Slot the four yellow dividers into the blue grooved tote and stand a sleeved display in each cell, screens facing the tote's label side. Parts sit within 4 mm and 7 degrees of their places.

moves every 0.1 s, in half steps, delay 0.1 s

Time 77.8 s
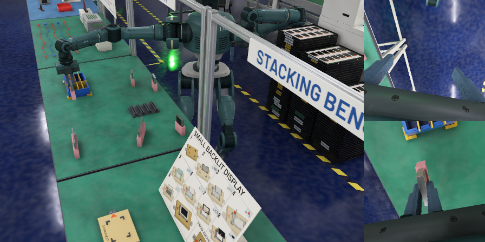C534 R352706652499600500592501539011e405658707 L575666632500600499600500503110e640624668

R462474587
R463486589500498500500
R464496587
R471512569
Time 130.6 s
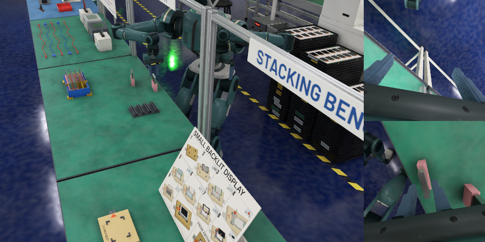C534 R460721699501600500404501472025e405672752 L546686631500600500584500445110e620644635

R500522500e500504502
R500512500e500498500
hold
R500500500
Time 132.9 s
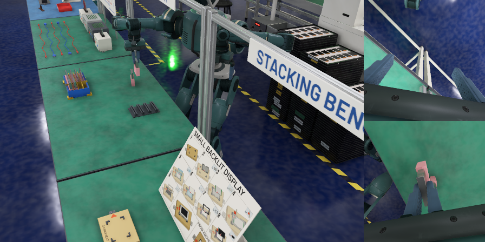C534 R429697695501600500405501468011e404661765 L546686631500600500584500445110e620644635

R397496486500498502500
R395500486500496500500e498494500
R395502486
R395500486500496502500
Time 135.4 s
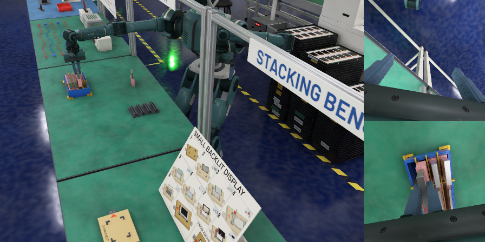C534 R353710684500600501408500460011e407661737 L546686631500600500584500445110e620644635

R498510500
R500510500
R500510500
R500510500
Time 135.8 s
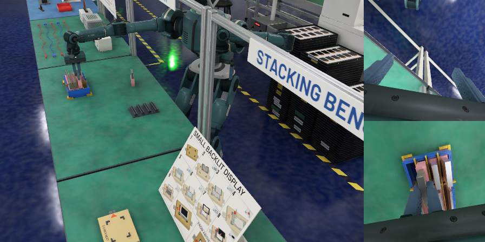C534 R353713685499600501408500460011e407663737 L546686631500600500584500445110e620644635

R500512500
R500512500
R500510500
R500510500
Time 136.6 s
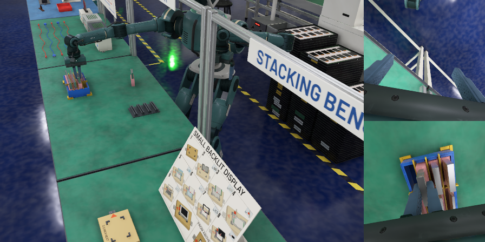C534 R353718684499600501408500460011e407665737 L546686631500600500584500445110e620644635

R500512500
R500510500
R500510500
R500510500
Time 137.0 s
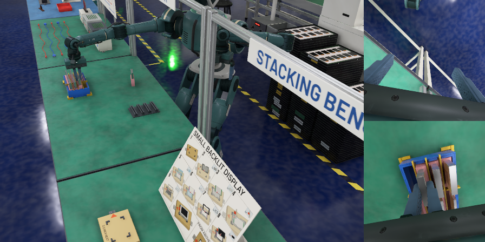C534 R353720685499600501408500460011e407666737 L546686631500600500584500445110e620644635

R500510500
R500510500
R500512500
R502512500500500500510
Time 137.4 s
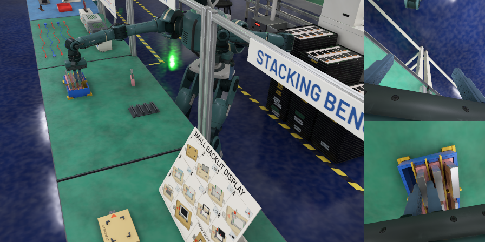C534 R353723685499600501408500460011e408667736 L546686631500600500584500445110e620644635

R500506500500500500505
hold
hold
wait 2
R502474500
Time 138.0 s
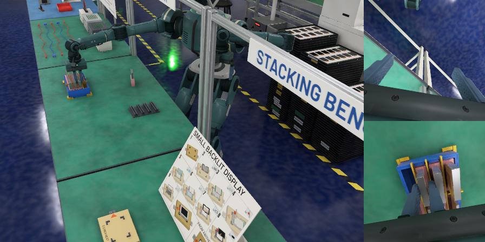C534 R353724685499600501408500460016e408667736 L546686631500600500584500445110e620644635

R504450501
R520440508500502500500
R540446517500504500520
R560464527500506500500
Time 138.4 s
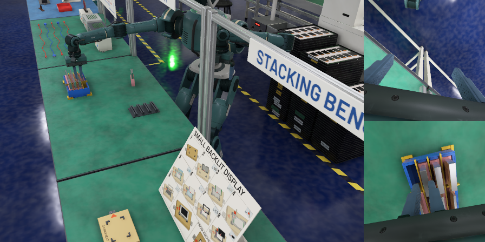C534 R356713685499600501408500461016e405664745 L546686631500600500584500445110e620644635

R576484534500506500500
R587494540500508500500
R596498540500508498500
R602502543500508498500
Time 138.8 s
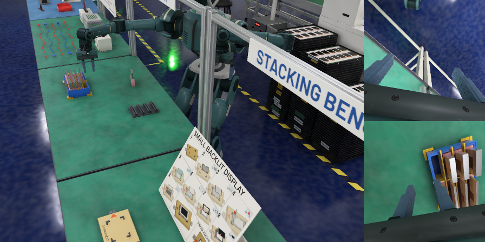C534 R373710693498600500406499466036e404665765 L546686631500600500584500445110e620644635

R602502543500510498500
R602502543500510498500
R602502541500510498500
R600502541502510498500
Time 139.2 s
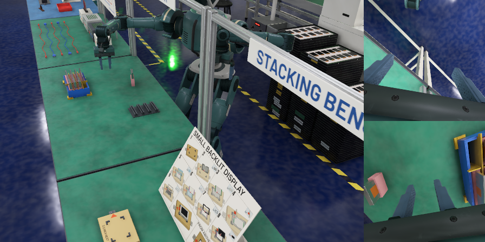C534 R395710703499600500404499473036e406664779 L546686631500600500584500445110e620644635

R600500541502508498500
R600504539500508498500
R593510539500508498500
R569518529500506498500
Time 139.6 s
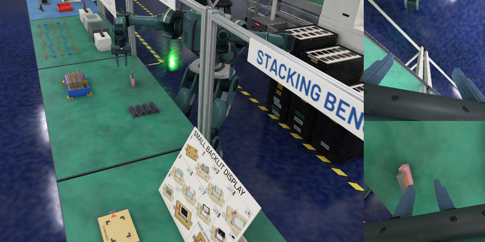C534 R417710712499600500402499479036e409663788 L546686631500600500584500445110e620644635

R540530515500504498500
R518526507
R506512501
hold
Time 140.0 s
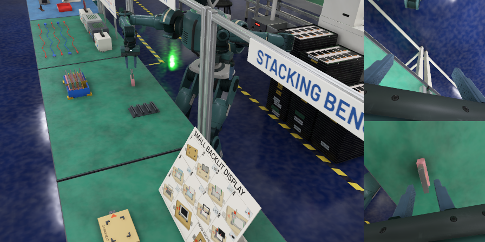C534 R425715715500600500402500481036e410663790 L546686631500600500584500445110e620644635

R500500500
hold
R500512500
R500532498500496498489
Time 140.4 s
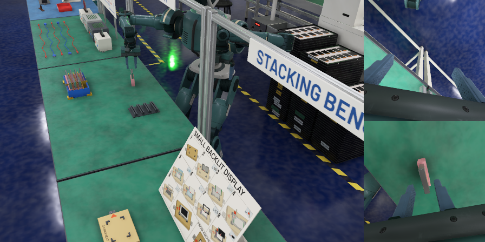C534 R425716715500600500402500481036e410663790 L546686631500600500584500445110e620644635

R500542498
R498540498500498500500
R500526500
R500510500
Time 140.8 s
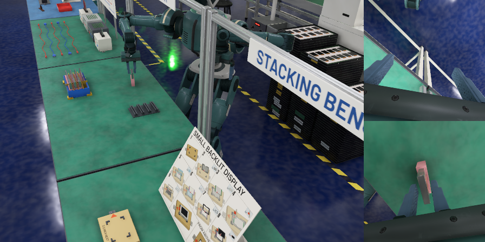C534 R425724715501600500402500479025e410665790 L546686631500600500584500445110e620644635

hold
R500500500500500500483
hold
hold
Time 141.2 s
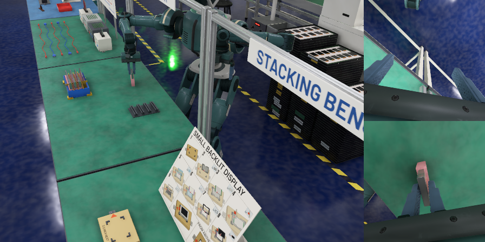C534 R425724715500600500402500479012e410665790 L546686631500600500584500445110e620644635

hold
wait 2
R500476500
R498448498500504500500
R491428498500512500500
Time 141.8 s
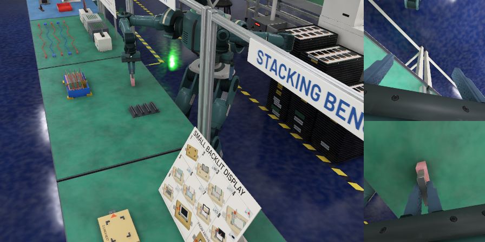C534 R425721715501600500402500480011e410664790 L546686631500600500584500445110e620644635

R485418495500520500500
R471418487500536500500
R458426482500552500500e491486475 Le500502500
R451446479500562500500
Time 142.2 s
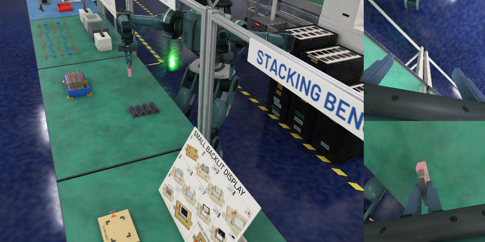C534 R420703713501600499400501502011e408661787 L546686631500600500584500445110e620644635

R449466480500566500500
R449484480500568500500
R447492478500568502500
R447498478500566502500
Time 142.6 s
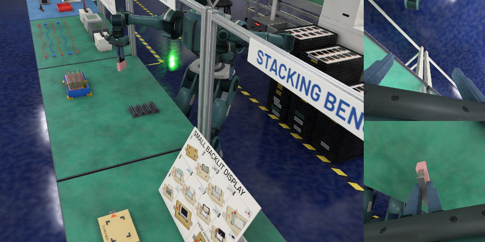C534 R408696708501600500414501550011e406661781 L546686631500600500584500445110e620644635

R447500480500566500500
R449500480498566500500
R449500478498568502500
R447500478500568502500e492496471
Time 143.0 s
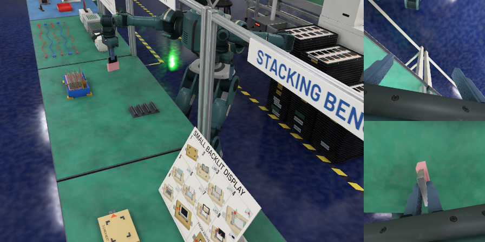C534 R397696703501600499450501586011e405662775 L546686631500600500584500445110e620644635

R447500478500566500500e492494471
R447498478500566502500e496498470
R449500480500568502500e494500469
R449498480498566502500e495498466
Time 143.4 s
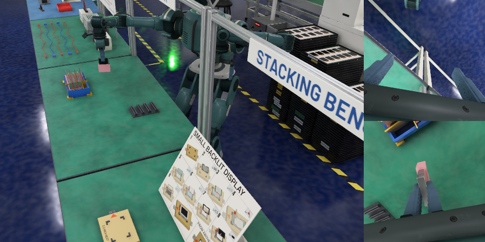C534 R385696698501600500500500600011e404661768 L546686631500600500584500445110e620644635

R449498478498566500500e497498462
R449500478500568500500e498496458
R449500478500566502500e502494459
R447500480500566502500e502492457
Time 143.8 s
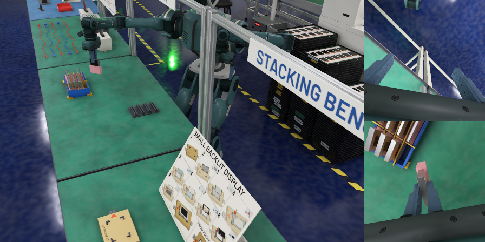C534 R373696693501600500550499587011e404660759 L546686631500600500584500445110e620644635

R449500480500566500500
R451502479498562502500
R457512480500556502500
R469530488500538500500
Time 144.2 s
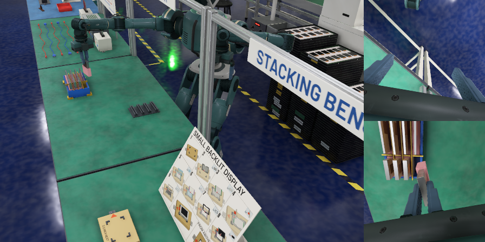C534 R362697689500600500585500553011e405659748 L546686631500600500584500445110e620644635

R482548493500522502500
R493552497
R500544498
R500524500
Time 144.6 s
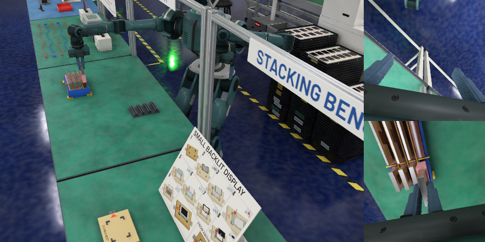C534 R359707687500600500592500540011e405663747 L546686631500600500584500445110e620644635

hold
hold
hold
R500502500498500498500
R500506502
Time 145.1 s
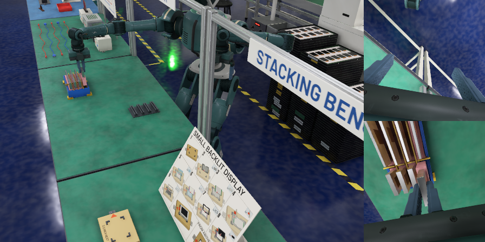C534 R359709687500600500592500540011e405663747 L546686631500600500584500445110e620644635

R500508502498500498500
R500510500
R500510500
R500510500
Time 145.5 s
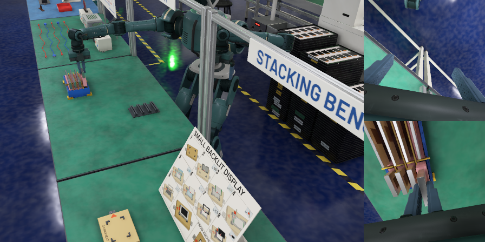C534 R359711687501600498592500540011e405664748 L546686631500600500584500445110e620644635

R500512500
R500512500
R500510500
R500510500
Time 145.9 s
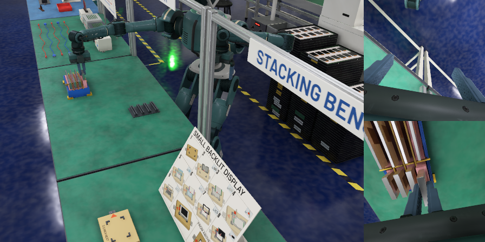C534 R359713687501600499592500540011e405665748 L546686631500600500584500445110e620644635

R500510500
R500510500
R500512500
R500512500
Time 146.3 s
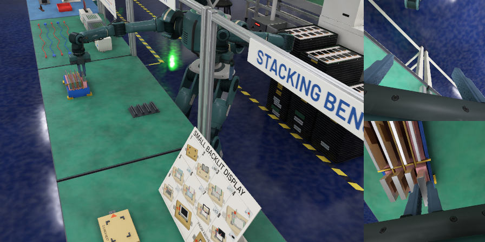C534 R359716687501600498592500540011e405666748 L546686631500600500584500445110e620644635

R500510500
R500510500
R500510500
R500510500
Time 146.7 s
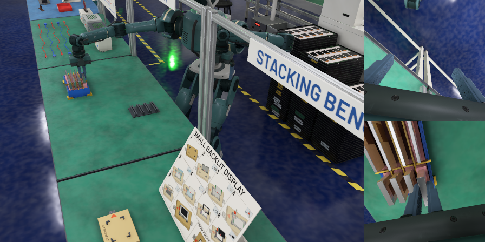C534 R359718687501600499592500540011e405667748 L546686631500600500584500445110e620644635

R500510500
R500512500
R500512500
R500510500
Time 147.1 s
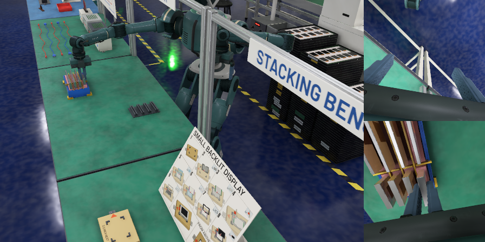C534 R359721688501600499592500540011e405668748 L546686631500600500584500445110e620644635

R500510500
R500510500500500500510
R500508500500500500505
hold
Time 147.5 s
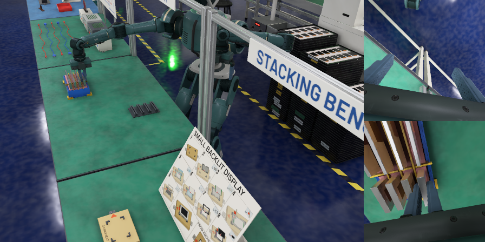C534 R359723687501600498592500540019e405669748 L546686631500600500584500445110e620644635

hold
hold
hold
hold
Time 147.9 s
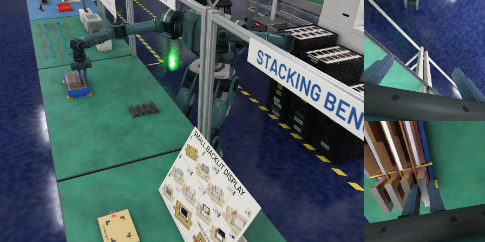C534 R359724687501600498592500540016e405669748 L546686631500600500584500445110e620644635

R500478500
R500452502
R501426506
R502412512500500500523
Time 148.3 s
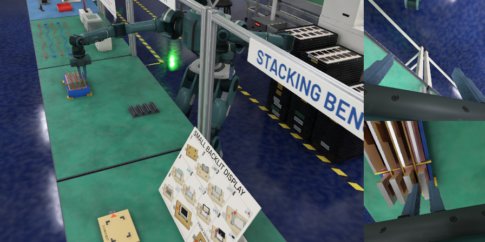C534 R359714688501600498592500540016e405666749 L546686631500600500584500445110e620644635

R504410530
R508420549
R510436571502500502500
R510454584
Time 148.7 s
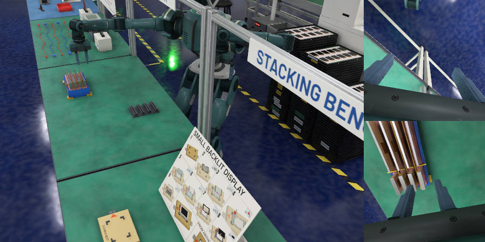C534 R360696698500600499592501540039e404660759 L546686631500600500584500445110e620644635

R512472589
R511486587
R510494569502500500500
R507498546
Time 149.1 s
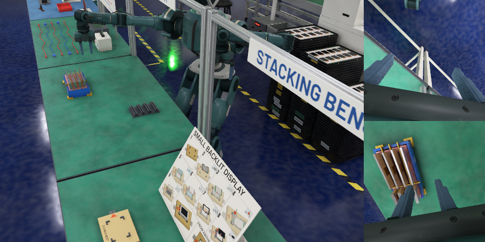C534 R362692717499600499592501540039e405660776 L546686631500600500584500445110e620644635

R502500522
hold
R500500500
hold
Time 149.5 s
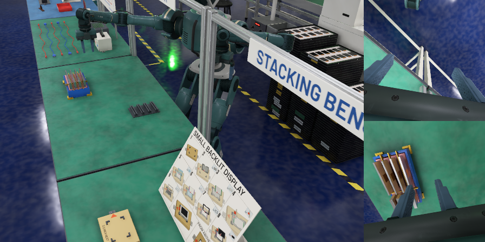C534 R362692720500600500592500540039e406660778 L546686631500600500584500445110e620644635

hold
hold
hold
hold
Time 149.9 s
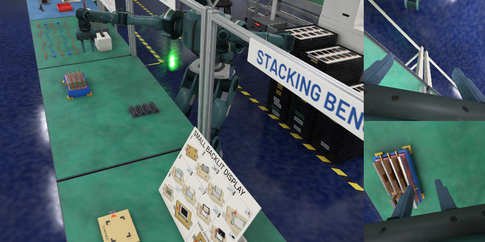C534 R362692720500600500592500540039e406660778 L546686631500600500584500445110e620644635

hold
hold
hold
hold
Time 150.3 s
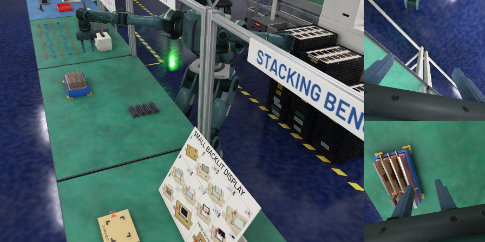C534 R362692720500600500592500540039e406660778 L546686631500600500584500445110e620644635

done
